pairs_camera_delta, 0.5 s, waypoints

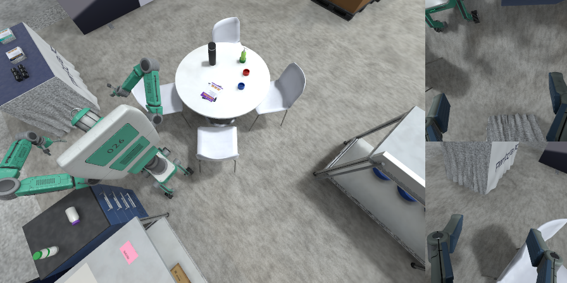R -859 -442 1413, -71 -22 67, 52 -81 29, 84. L -1180 48 1228, 3 35 93, -64 73 -26, 116. Base. Camera 2160, -3 -35 -94

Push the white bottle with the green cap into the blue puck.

R: position x=+0 y=+0 z=+0 rotation rx=+0.1 ry=+0.0 rz=+0.0 | L: position x=+0 y=+0 z=+0 rotation rx=+0.1 ry=+0.0 rz=+0.0 | base forward=+6 left=+0 turn_left=+15.8
